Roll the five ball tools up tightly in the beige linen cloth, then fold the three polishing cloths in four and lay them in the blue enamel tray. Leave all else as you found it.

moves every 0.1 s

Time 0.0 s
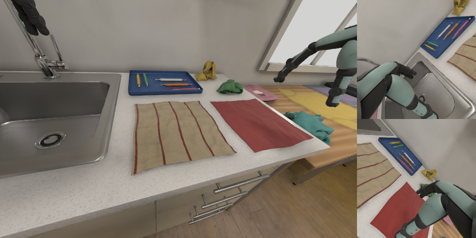C541 R559520305500600500475500597080t513490603i518589604m503590605e617525263 L448509296500600500525500403081t513510603i518411604m503410605e398498236 E483517

R499498499 L499499498
E505510
L500498499 E518536
L500498499 E535568
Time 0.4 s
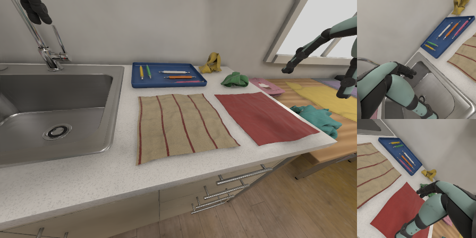C543 R560519304500600500477500597080t513490603i518589604m503590605e618524261 L450508297500600500523500403081t513510603i518411604m503410605e398497238 E485520

E548594
E552603
E546591
E531562
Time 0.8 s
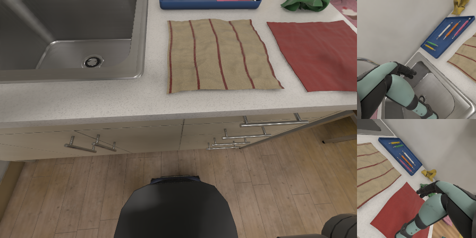C570 R575511294500600500498500600080t513490603i518589604m503590605e622515240 L466500311500600500502500400081t513510603i518411604m503410605e402488265 E498546

hold
hold
hold
hold
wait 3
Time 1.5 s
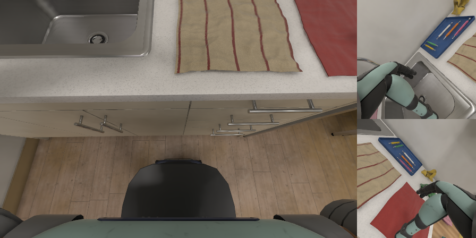C575 R577510293500600500501500600080t513490603i518589604m503590605e623514238 L468499313500600500499500400081t513510603i518411604m503410605e404487269 E500550

B503498494
B508495481
B513492465
R503501501 B519488451
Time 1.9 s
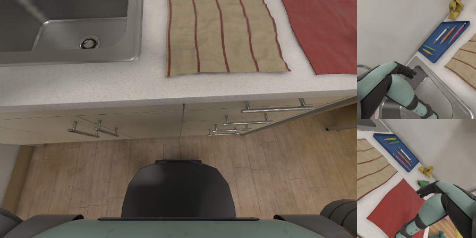C574 R577509293500600500501500600080t513490603i518589604m503590605e624515238 L468499314500600500499500400081t513510603i518411604m503410605e405488270 E500550

B523485442
B525483435
B526482432
B526483433
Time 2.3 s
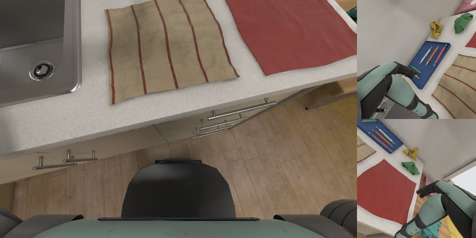C575 R577510293500600500501500600080t513490603i518589604m503590605e625514235 L468499314500600500499500400081t513510603i518411604m503410605e407487273 E500550

B524484438
B520486447
B515490460
B510494475
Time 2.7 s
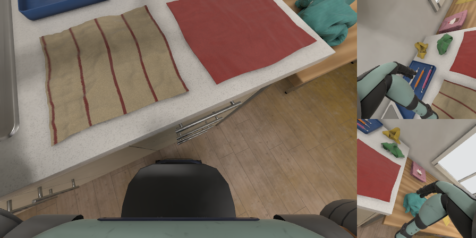C575 R577510293500600500501500600080t513490603i518589604m503590605e623514235 L468499313500600500499500400081t513510603i518411604m503410605e404487270 E500550

B504497489
hold
hold
hold
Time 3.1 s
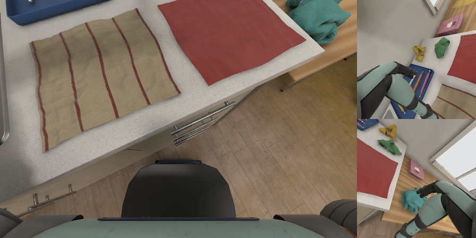C574 R577509293500600500501500600080t513490603i518589604m503590605e623514237 L468499313500600500499500400081t513510603i518411604m503410605e404487269 E500550

hold
R500499500 L500499500 E502498
E519482
E548454
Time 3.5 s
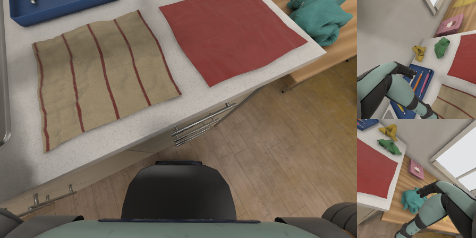C573 R578510291500600500503500600080t513490603i518589604m503590605e623514234 L470499313500600500497500400081t513510603i518411604m503410605e404488270 E501549

E580425
E599407
E599407
E578427
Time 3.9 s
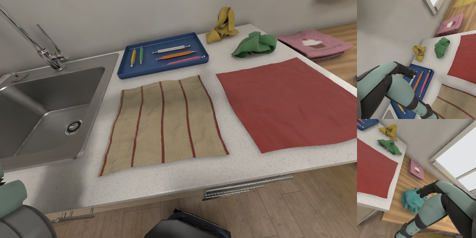C550 R593515253500600500537500593080t513490603i518589604m503590605e616520185 L499505312500600500463500407081t513510603i518411604m503410605e423493294 E523529

hold
hold
hold
hold
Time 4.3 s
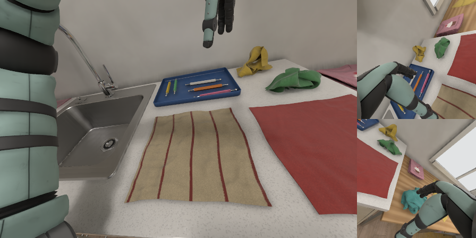C540 R595518237500600500551500586080t513490603i518589604m503590605e607523167 L511508309500600500450500414081t513510603i518411604m503410605e433496303 E532520

hold
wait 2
L499500503500499500500t500499500
L499503507500497500500t500494502i500504501m500502500
L499506513500496500500t500499501i500502501
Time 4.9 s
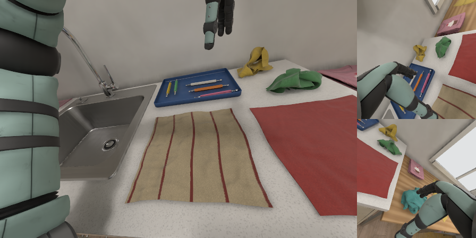C540 R595518237500600500551500586080t513490603i518589604m503590605e607523166 L511509311500600500451500413081t513509604i518412605m503411605e433497303 E532520

L500509519500494500500t500495501i500506501m500505500
L500512525500492500500t500496500m500505500
L500515529500491500500i500505500m500505500
L501517532500490500500t500497500i500504500m500505500
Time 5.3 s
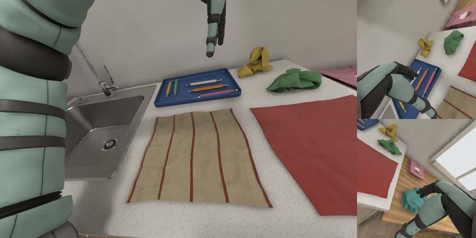C540 R595518237500600500551500586080t513490603i518589604m503590605e607523166 L512515322499600499461499408074t513504604i518419606m504416605e434500306 E532520

L501518534501489499500t500495500i500504500m500505500
L501520535501489499500t500499499i500504500m500505500
L501521536501489500500t500498499i500504500m500505500
L501521536501490500500t500497500i500504500m500505500
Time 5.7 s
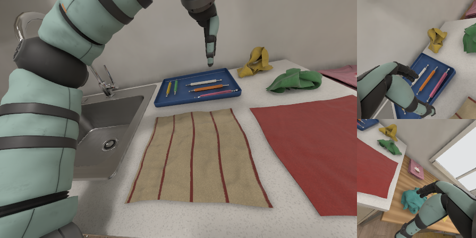C540 R595518237500600500551500586080t513490603i518589604m503590605e607523166 L513524338500600500478499403065t513501605i518424606m504423605e437505310 E532520

L501521534500491500500t500495500i500504500m500505500
L501521532500491500500t500495500i500504500m500505500
L501521529501493500500t500496500i500504500m500505500
L501519523501495499500t500496500i500504500m500505500
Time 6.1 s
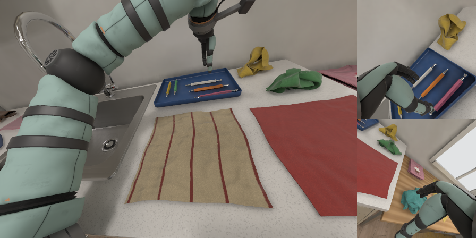C540 R595518237500600500551500586080t513490603i518589604m503590605e607523166 L514533351499600499490499401055t513496605i518428606m504428605e441511313 E532520

L500518519501497499500t500496500i500504500m500505500
L500518515t500496500i500504500
L500518513t500496500i500504500m500504500
L500519511t500496500
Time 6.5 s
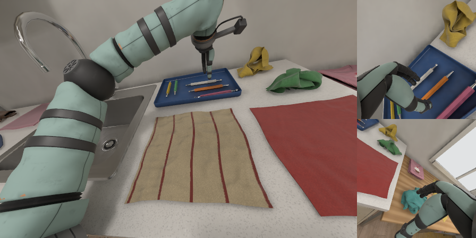C540 R595518237500600500551500586080t513490603i518589604m503590605e607523166 L515542359500600500493500400045t513491605i518433606m504433605e443517316 E532520

L500518509t500496500i500504500m500503500
L499514506t500496500
L499509504t500496500
L499503502t500494499i500504499m500502499
